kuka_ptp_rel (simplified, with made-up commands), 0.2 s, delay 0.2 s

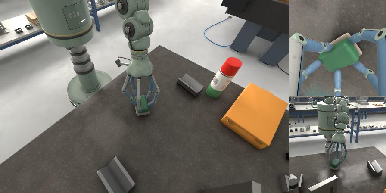R joints 13 30 -4 5 -13 18 -51, 729 -151 46, 26 -20 -95, 62 78 0, 52, tips 0 -27 191, 42 -14 191, 20 28 191, -20 28 191, -40 -13 191. Torso joints 234. Camera 930 -425 550, -34 49 -80, 78 63 6

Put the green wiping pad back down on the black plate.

PTP_REL {A1 -0.02, A2 0.20, A3 0.02, A4 -0.16, A5 -0.08, A6 0.01, A7 0.00}
GRIP(36.6)
SET_thumb({thumb_x 0.0, thumb_y 0.0, thumb_z -1.0})
SET_ring({ring_x 1.0, ring_y 0.0, ring_z -0.9})
